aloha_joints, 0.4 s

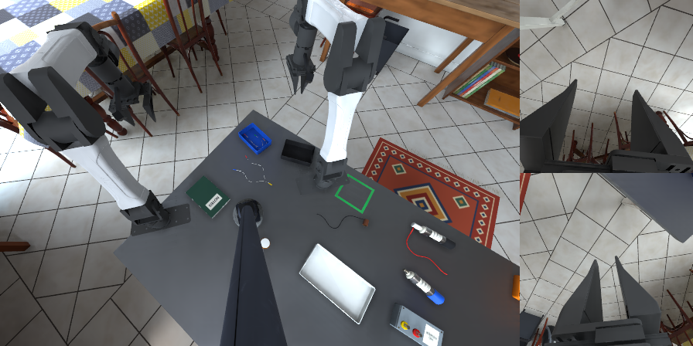R joints 0 28 69 86 88 4, 396 -291 125, -6 4 -100, 7 100 3, 24. L joints 0 27 73 82 87 -3, 399 297 116, -3 -5 -100, 5 100 -5, 75. Camera -104 -14 621, 38 -9 -92, -24 -97 0
[-0.005, 0.468, 1.270, 1.435, 1.526, -0.057, 1.00, -0.001, 0.488, 1.212, 1.501, 1.534, 0.065, 0.32]

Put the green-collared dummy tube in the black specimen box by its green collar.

[-0.005, 0.468, 1.270, 1.435, 1.526, -0.057, 1.00, 0.187, 0.390, 1.390, 1.421, 1.534, 0.115, 0.19]
